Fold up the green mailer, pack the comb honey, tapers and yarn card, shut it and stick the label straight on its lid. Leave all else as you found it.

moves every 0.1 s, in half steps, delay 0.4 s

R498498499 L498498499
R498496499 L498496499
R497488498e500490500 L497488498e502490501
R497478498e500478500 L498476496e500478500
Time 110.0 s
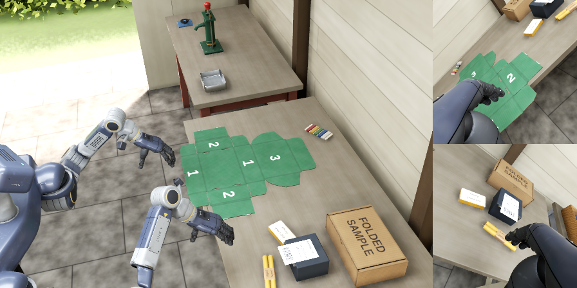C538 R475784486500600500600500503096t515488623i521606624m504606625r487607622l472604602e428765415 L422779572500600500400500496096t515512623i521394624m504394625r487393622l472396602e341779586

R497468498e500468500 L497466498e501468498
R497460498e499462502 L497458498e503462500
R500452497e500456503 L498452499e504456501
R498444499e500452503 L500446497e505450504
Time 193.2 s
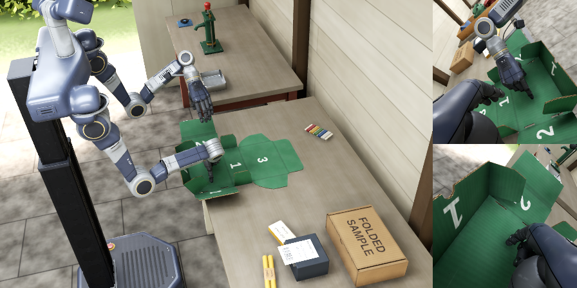C538 R468825610500600501481499598064t518492623i515599626m506544574r490540566l479539560e411775545 L459782655503600494463507593096t515512623i521396625m504394626r488394622l472397602e390771662

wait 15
Ri500497501
hold
hold
hold
Ri501498500
Ri501499500
hold
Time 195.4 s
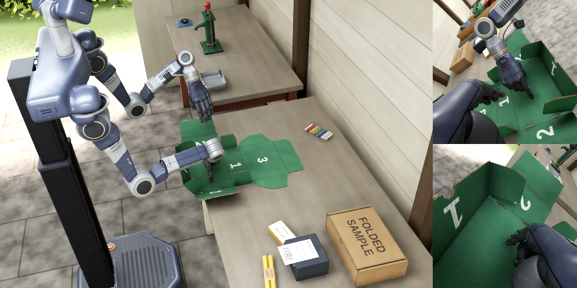C538 R467825610500600501481499598064t518492623i515599626m506544574r490540566l479539560e411775545 L459782655503600494463507593096t515512623i521396625m504394626r488393621l472396602e390771662

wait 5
Ri501498501
hold
hold
L537502492502504501500t500496501i500503501m500503500r500503500l500501501
L577502484503508502500t500488502i500511501m500511500r500511500l501507504
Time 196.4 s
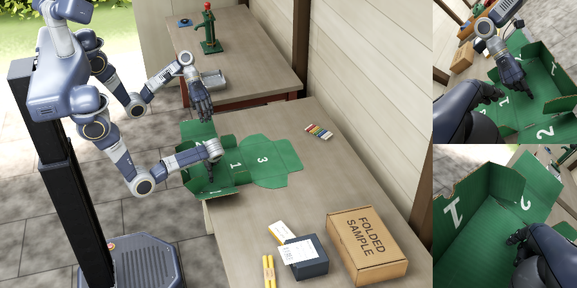C538 R468825610500600501481499598064t518492623i515599625m506544574r490540566l479539560e411775545 L459782655503600494463507593096t515512623i521396625m504394626r488393621l472396602e390771662

Ri501499500 L591504483504510501500t500486501i500511500m500511499r500512500l501508504
Ri501500500 L589508482504510501500t500488501i500510500m500511500r500512500
Ri500501499 L583520482504510501500i500509499m500512500r500512500l500506503
L575538483504510498500i500511500m500512500r500512500l500511503
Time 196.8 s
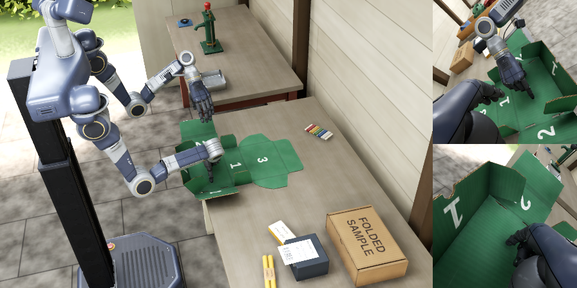C538 R467825610501600501481500598064t518492623i515599626m506544574r490540566l479539560e411775545 L462783655503600494464506593096t515512623i521396625m504394626r488394621l472396602e392770663

L556560488504510498500t500499498i500510500m500512500r500512500l500518502
L537576492504510501500t500494499i500512500m500512500r500512500
Ri500499501 L521586496503508500500t500492499i500510500m500511500r500510500l500510500
Ri500498501 L507588501t500490500i500506500m500505500r500505500
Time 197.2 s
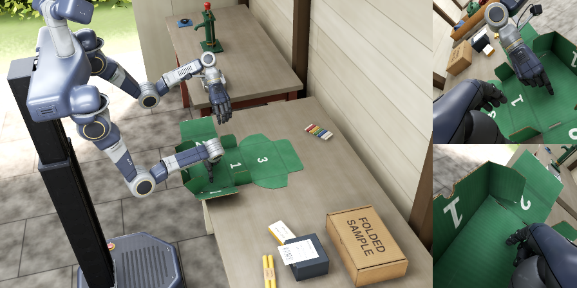C538 R468825610500600501481500598064t518492623i516600625m506544574r490540566l479539560e411775545 L483786651500600498472502596068t515495626i521413625m504412625r488412621l472406607e410758665

Ri500497501 L499574502501502498500t500489500i500503500m500504500r500503500
L497554500t500497500i500503500m500501500
L500526500t501488498i500508498m500505499
Ri501497501 L500508500t500495500i501500500m500501500
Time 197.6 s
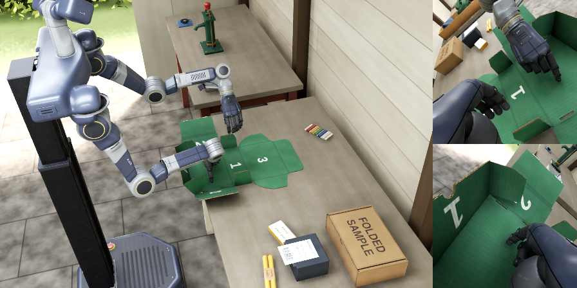C538 R468825610500600500481500598064t518492623i515600625m506544574r490540566l479539560e411775545 L490800649499600500478500597050t515491624i521426626m504425625r488425622l472423609e414755664

Lt500490498i500503499m500503499
Lt499500501i500499501m500501501r500503500l500503500
Lt500499500i500501500m500501500
Lt500491498i500504499m500502499
